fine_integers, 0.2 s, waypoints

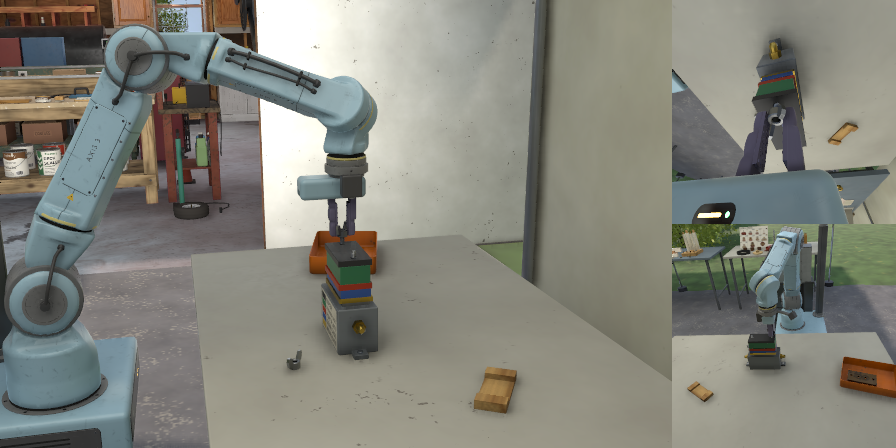R 548 -69 976, 0 1 -100, 100 -1 0, 16. Camera 284 -1227 1292, 20 95 -25, 98 -21 -2
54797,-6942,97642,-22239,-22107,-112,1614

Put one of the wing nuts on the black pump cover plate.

54797,-6941,97242,-22240,-22108,-110,789
